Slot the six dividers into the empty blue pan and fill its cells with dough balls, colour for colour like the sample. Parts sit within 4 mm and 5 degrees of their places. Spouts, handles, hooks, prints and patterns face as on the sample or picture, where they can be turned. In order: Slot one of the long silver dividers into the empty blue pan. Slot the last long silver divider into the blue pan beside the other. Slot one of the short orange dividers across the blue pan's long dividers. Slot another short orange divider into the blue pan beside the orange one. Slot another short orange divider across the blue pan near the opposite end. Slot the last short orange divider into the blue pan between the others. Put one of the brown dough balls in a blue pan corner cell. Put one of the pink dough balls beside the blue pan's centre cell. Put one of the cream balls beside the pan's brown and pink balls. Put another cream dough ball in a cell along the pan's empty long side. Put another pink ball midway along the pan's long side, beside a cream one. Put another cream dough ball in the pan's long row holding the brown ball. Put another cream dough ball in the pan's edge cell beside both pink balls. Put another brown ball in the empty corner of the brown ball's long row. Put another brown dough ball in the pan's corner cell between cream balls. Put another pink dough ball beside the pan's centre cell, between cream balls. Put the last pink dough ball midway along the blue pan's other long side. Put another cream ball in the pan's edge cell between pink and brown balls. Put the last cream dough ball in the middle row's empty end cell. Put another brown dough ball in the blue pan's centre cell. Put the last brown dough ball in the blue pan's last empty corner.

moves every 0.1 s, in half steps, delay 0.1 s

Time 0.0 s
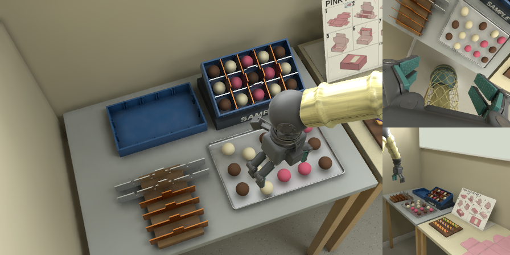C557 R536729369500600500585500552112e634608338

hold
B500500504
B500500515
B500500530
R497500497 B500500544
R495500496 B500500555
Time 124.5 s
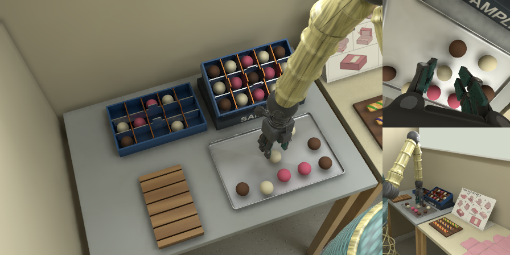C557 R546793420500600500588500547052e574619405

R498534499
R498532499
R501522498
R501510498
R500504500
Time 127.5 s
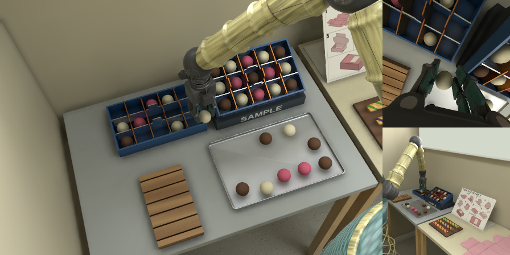C557 R488776445500600500588500547038e563630412

R401500542
R401500542
R398500544
R398500544e447572517
R399502542
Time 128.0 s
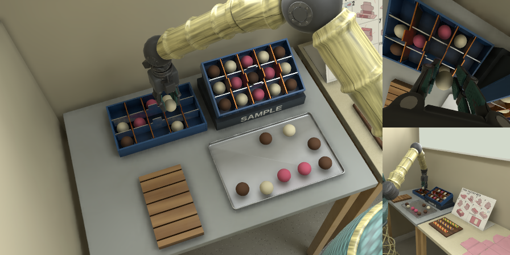C557 R457775458501600499588500547038e544651417

R400502544
R406506540
R416516534
R440538523
R466556515
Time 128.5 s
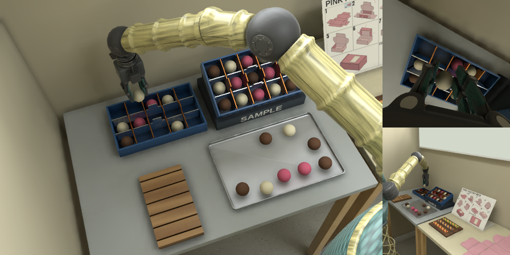C557 R432778469500600499588500547038e529675418

R487550508
R497534501
R501514498
hold
R502500501
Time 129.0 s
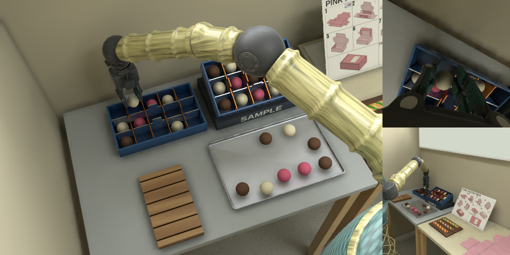C557 R429788470500600500588500547038e527681419

hold
R500500500
hold
R498504499
R497516501
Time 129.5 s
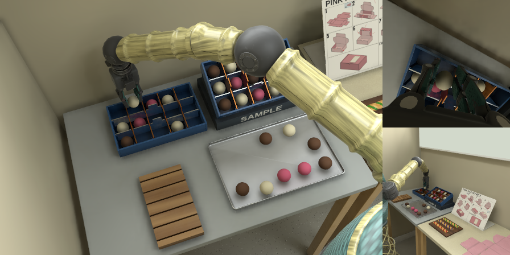C557 R429788470500600500588500547038e527682419

R499524502
R499522502
R500514500
R501508498
R500504500499498502528
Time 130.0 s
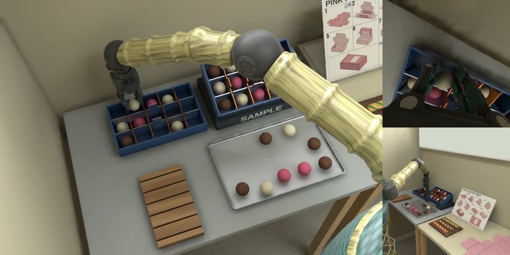C557 R429793471500600500588500547038e526685420

hold
R502500501500500500500
R501500498
hold
hold
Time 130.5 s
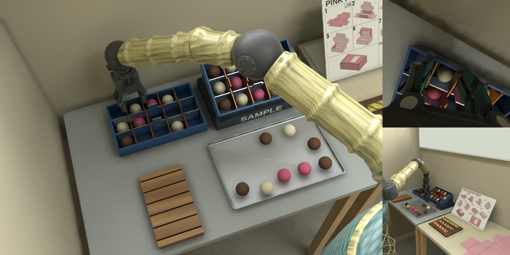C557 R429793471499600500588501547066e526685420

R500492500
R500482500
R501464498
R501444498
R504424499
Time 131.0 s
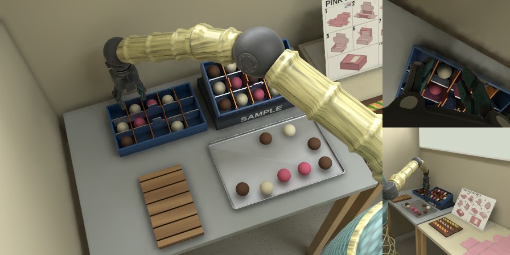C557 R429788471499600500588501547066e527683419

R512412495e524442497
R531418489500500500486e536426499
R557438480e549410497
R580462473
R594482467
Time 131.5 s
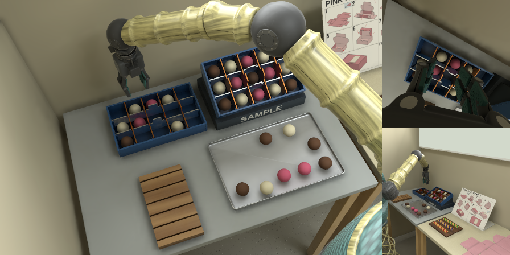C557 R441768467499600500588501547052e539658418

R601496465
R601500465
R601500465
R601500465e563440494
R603500465e564444495
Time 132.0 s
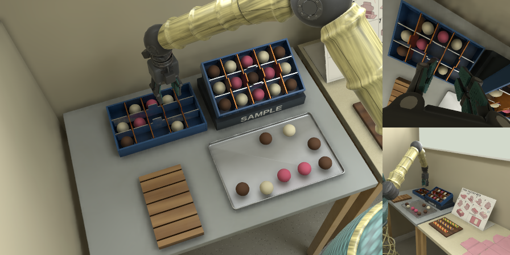C557 R466767458498600501588501547052e553640415

R603500465e562448490
R601500465e560452488
R601500465e559454487
R601500465e559456485
R601500465e557460484
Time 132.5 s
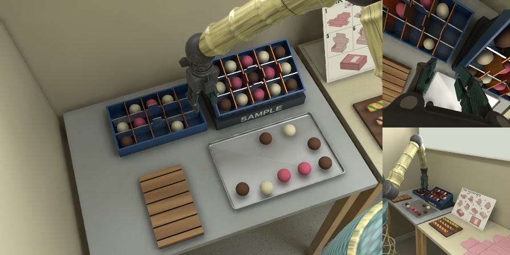C557 R494767448498600500588501547052e571626412

R603500465e558462482
R601500465e558464482
R599500464e558468481
R601500465
R599506466
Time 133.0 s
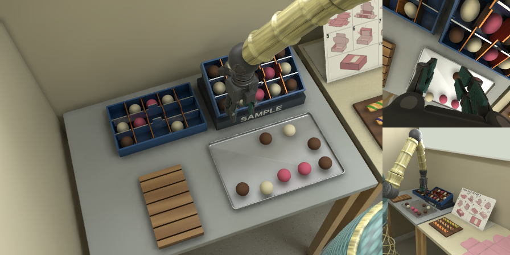C557 R522767438498600500588501547052e588615407

R596516467
R580538473
R552566481
R528584490
R509586499
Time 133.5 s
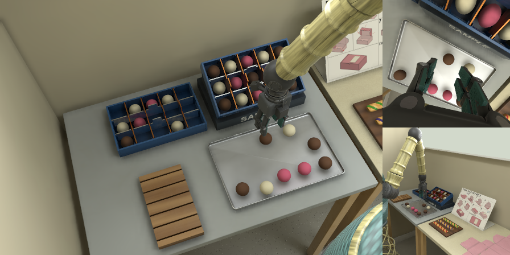C557 R543778431498600500588501547052e593612405

R503570499
R501544498
R501524498
hold
hold
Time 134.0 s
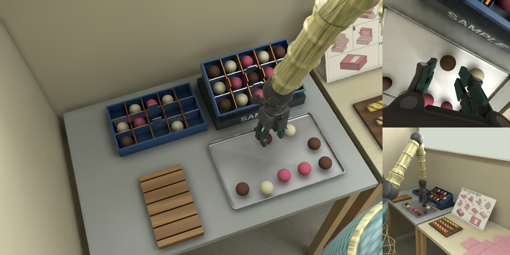C557 R544792431499600500588501547052e580621411

hold
hold
R500514500
R500528500
R500536500
R501534498
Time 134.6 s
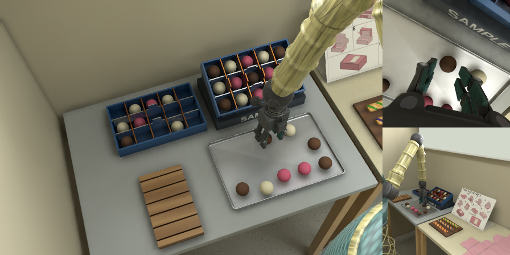C557 R544795431499600500588501547052e577623413

R501522498
R500512500
hold
hold
R501500498500500500486
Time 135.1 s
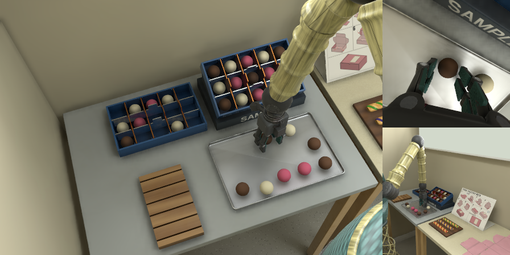C557 R544801431499600500588501547052e572627415

hold
R500498500
hold
R500496500
R498486499
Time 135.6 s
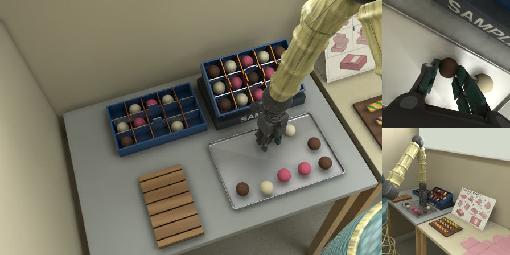C557 R544801431499600500588501547039e572627415

R499472497
R501448498e547464483
R498426499500500500497e566454477
R482414503500500500496e568452471
R462416507500500500490
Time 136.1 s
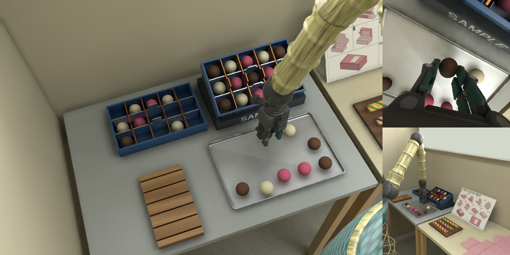C557 R543787431499600500588501547037e585617409

R431440514
R407466521498500499505
R394486525498500499505
R392498525500500500500
R392500523
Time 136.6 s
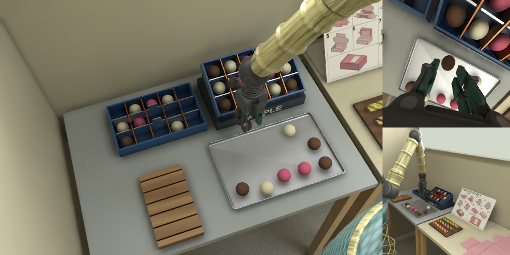C557 R521776436499600500588501548038e580618408

R392500523e443538516
R412500521e456532513
R457502510e479516506
hold
hold
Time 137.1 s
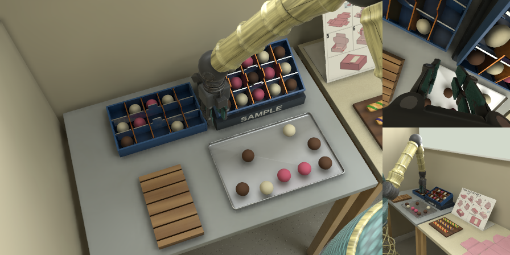C557 R500776441500600500588500547038e570625410

R500498500500500500500
hold
hold
hold
hold
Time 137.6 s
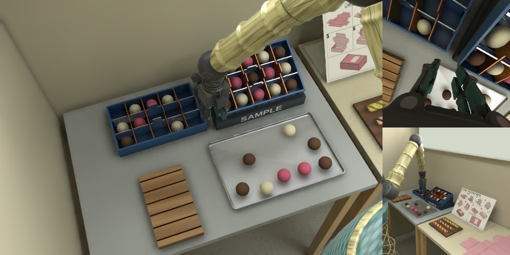C557 R500776441500600500588501547038e570625410

R499502497500500500514
R497506491500504500500
R495510482500508500500
R490516465500516500500
R484524451500524500500
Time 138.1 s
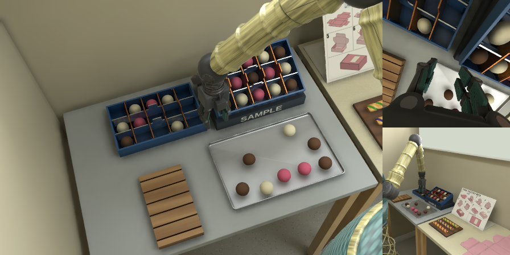C557 R500777439500600500589501545052e569625409

R480528443500528500500
R480528443500532500500
R482528444500534500500
R484528445500532500500
R482528444499530502500
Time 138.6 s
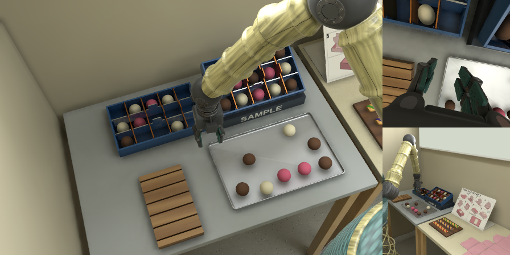C557 R495784424500600500598500518052e555626397

R483526448499526502500
R489520461500518500500
R493512477500510500500
R497504489
R499502496
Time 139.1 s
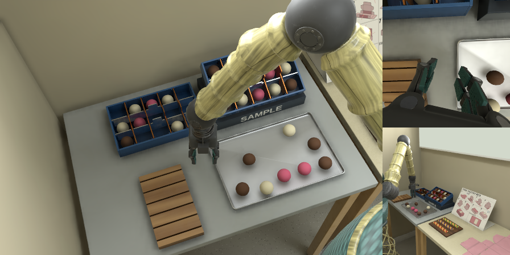C557 R491791412499600500600501497052e545628387

R500500500
hold
hold
R510500501500496500500
R522500503500490500500
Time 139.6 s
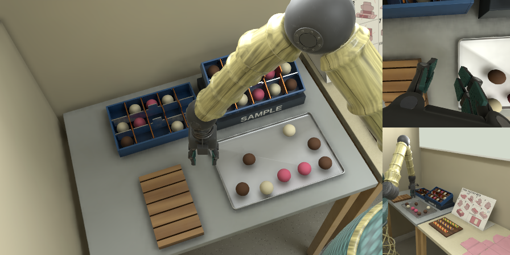C557 R491791412499600500600501498052e545628387

R538500506500482500500
R550502509500474500500
R552502508500470500500
R552502508500468500500
R552502508500466500500e538490533
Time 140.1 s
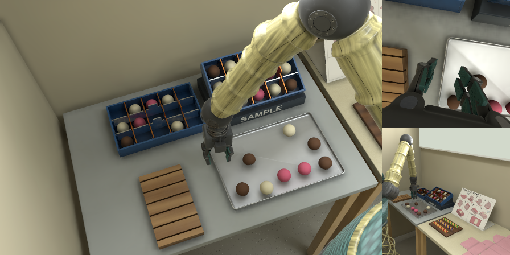C557 R503791414499600500598501520052e551626392

R550502507500466500500e536492532
R550502509501466498500e533492527
R551502510501468498500e532492525
R552502508500470500500e535492523
R552500508500472500500e533492521
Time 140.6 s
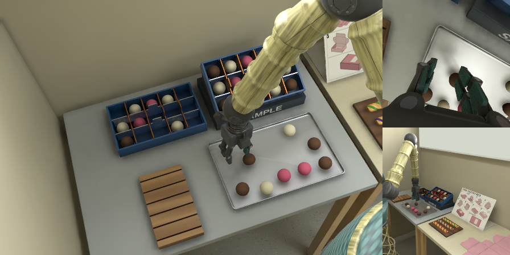C557 R519792416499600500585501552052e563623402

R542500507501478498500e525494514
R526500504503486499500e514496509
R513502500e507498504
R503500499500500500500e500500500
Re499500497
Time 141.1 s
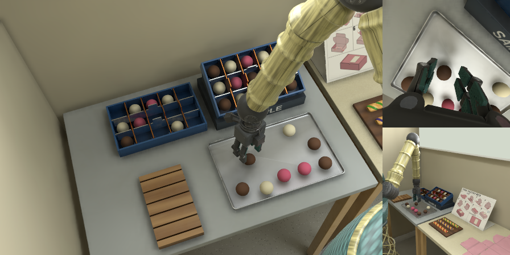C557 R525792417499600500579501562052e567622405

hold
R500498500
R500492500496512499500
R500488500493524496500
R500486500491530495500
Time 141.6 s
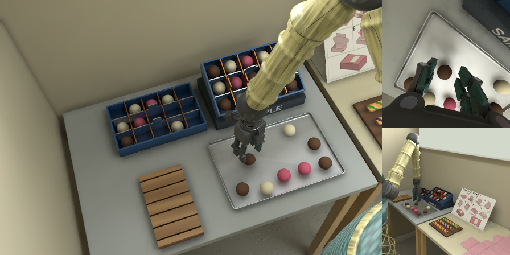C557 R525791418500600498584501554052e569622406

R499486502489532496500
R501488504489534496500
R503492509489534495500
R503502509489530495500
R501514509491524495500
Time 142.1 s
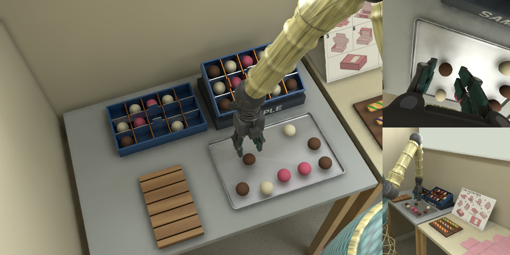C557 R526788419502599488596501528052e575622410

R501520509496514499500
R501520504
R501512498
R501504498500500500500
hold
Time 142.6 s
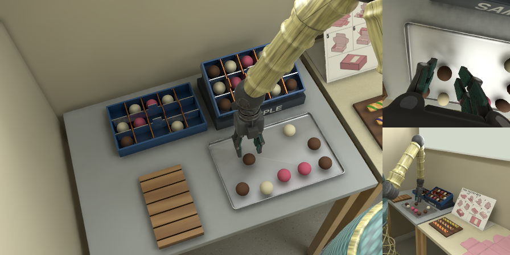C557 R526792420502599485598501519052e574626415

hold
R498510499
R499520497
R499530496
R500536494
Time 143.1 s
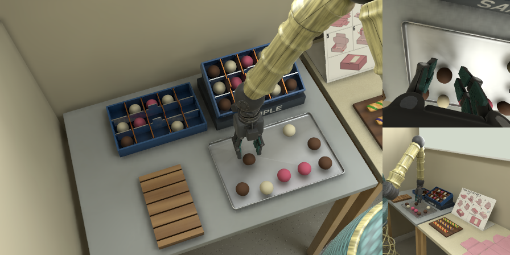C557 R526797420502599484598501519052e571629416

R501532496
R501524496
R501512496
hold
hold
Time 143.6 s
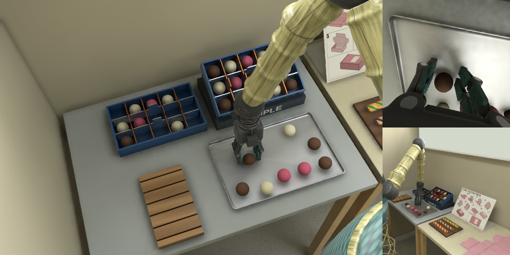C557 R526802419502599484598501519052e567633418

hold
Re511504512
Re522508524
R500500500e525510527
Re525510527
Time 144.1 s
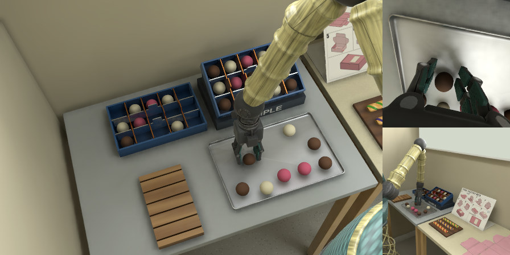C557 R526802419502599485598501519052e569633421

Re525510527
Re526512529
Re528514530
Re528514530
Re530516530
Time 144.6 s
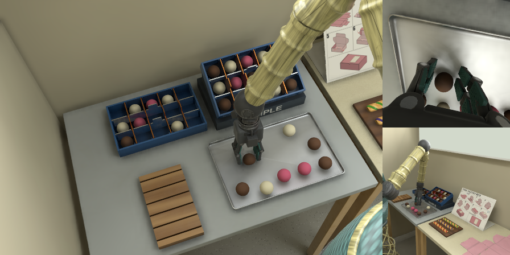C557 R526802419502599485598501519052e578637430

Re530518530
Re532520531
Re534522534
Re535526534
Re537528535
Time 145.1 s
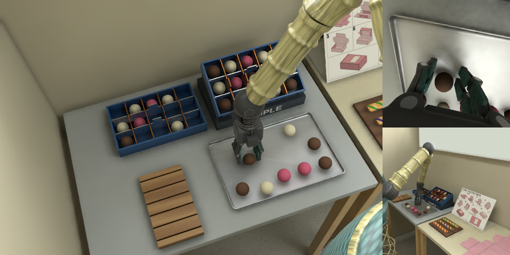C557 R526802419502599485598501519052e587643439

Re539530537
Re539532537
Re539538537
Re541540536
Re541544536
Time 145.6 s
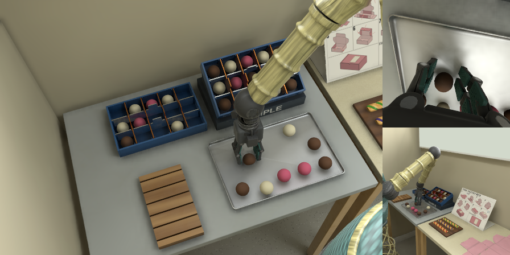C557 R526802419502599485598501519052e598652449

R501502498e541546536
Re541548536
Re542552534
Re540554532
Re540556532
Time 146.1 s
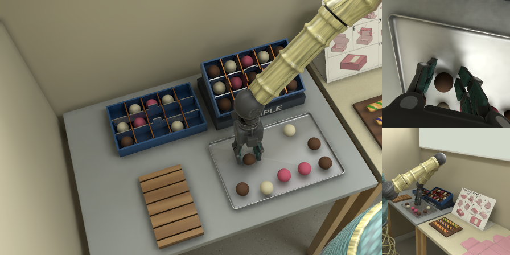C557 R526802419502599485598501519052e608662456

Re539558529
Re536558526
Re535558523
Re533560523
Re531562520
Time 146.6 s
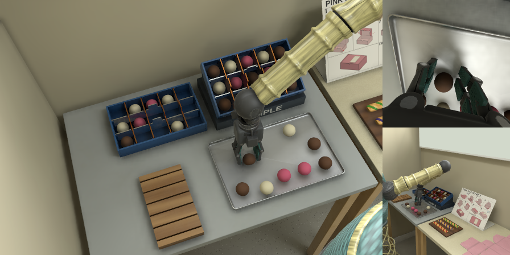C557 R526802419502599485598501519052e618678464

Re530560518
Re527558515
R500500500500500500485e522548511
Re513528506
hold
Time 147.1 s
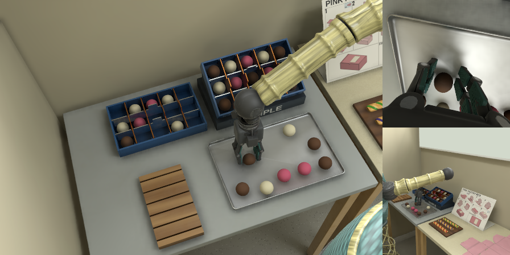C557 R526802419502599485598501519044e626693469

R499498497
R499494497
R501486498
R501476498506500502500
R499464497518500503500
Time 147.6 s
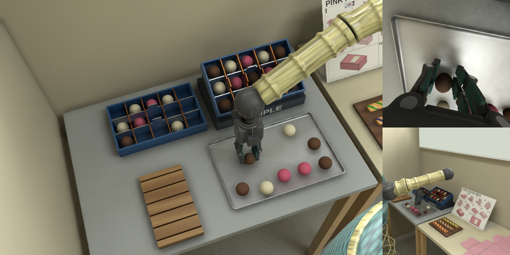C557 R526800419502599485598501519037e627694469

R497460495528500505500e485456489
R494462492534500506500e476456488
R491468489536500507500e464456489
R486474485534500506500
R482482484534502506500
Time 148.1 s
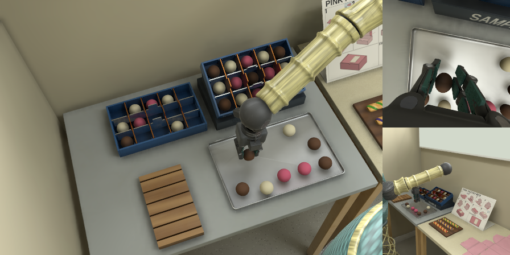C557 R525790417496599514598501520037e622683466

R481490481536502505500
R479494479534500504500
R477496478534500506500e405478475
R479500481534500506500e403486474
R483506482534500506500
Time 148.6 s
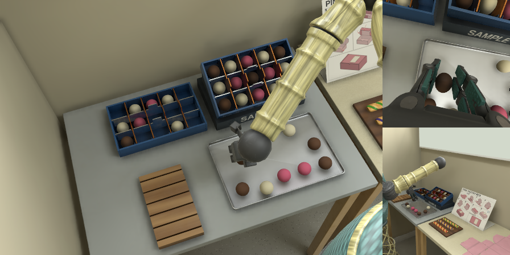C557 R519788412491589545598501519037e599673460

R484512483534500506500
R490520486534500506500
R495526490536500507500
R500530492536500507500
R500530492530500505500e408540465
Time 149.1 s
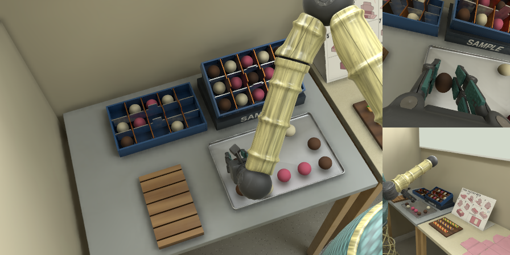C557 R517794408485566573598501519037e563676448

R500526494520500504500
R501520498510500503500
R502510501504500501500
R501502498501500498518
hold
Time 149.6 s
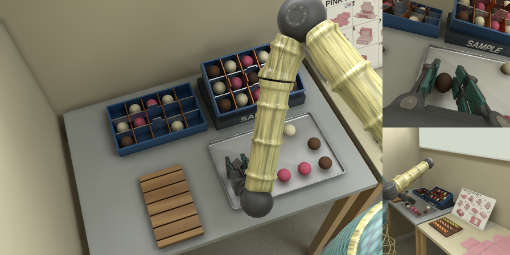C557 R516799408484559579598501520039e554681444

R500500500500500500500
hold
R501496496
R503486484
R504480474
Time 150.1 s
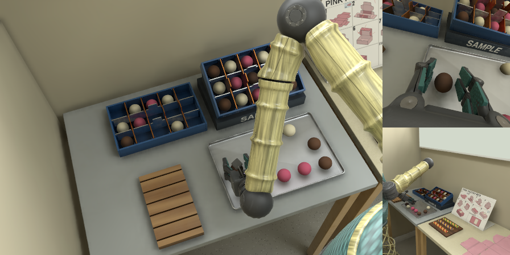C557 R517798407484559579598501520055e554681444

R505480470
R505484476
R504492487
hold
hold
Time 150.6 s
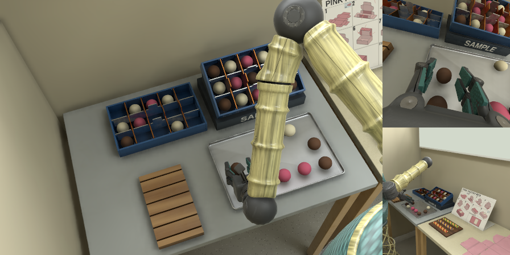C557 R518794401484559579598501520055e551679441

R498488499
R498474499
R501460503496500499500e533468508
R503452505492498498497e555458519
R509458519483492493500e592454535
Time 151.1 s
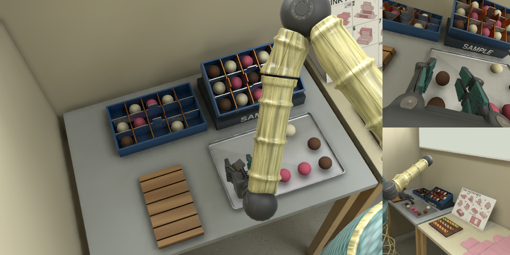C557 R518786402484561577598501520055e558672443

R515472534474490488500e627460550
R518484541470488489500
R517492541468486488500
R516496536468488488500
R516500536468488488500
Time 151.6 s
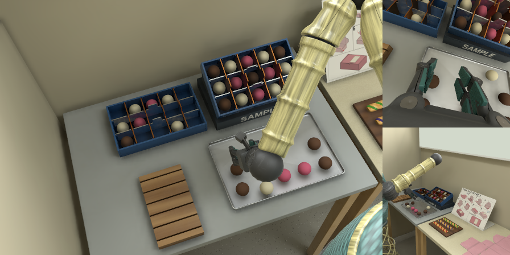C557 R522782412484582556595497532052e595666456

R516502536471488487500
R516502534471488487500e605518525
R516500534468486488500
R516500536468486488500
R517500539470488489500
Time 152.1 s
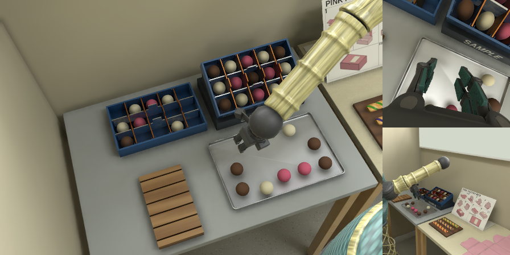C557 R527782422490596527589497545052e624671461

R517502539471488487500
R518504541471488487500
R518510543472488489500e551538510
R518524541480492492500e536540511
R516536536491496495500e522530509
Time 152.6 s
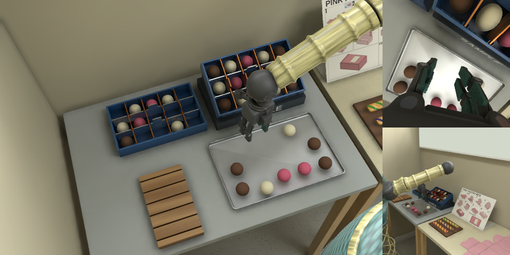C557 R532784433498600502584501554052e637677463

R508534521e506520506
R501524504500500500500
R499512497
hold
R500500500
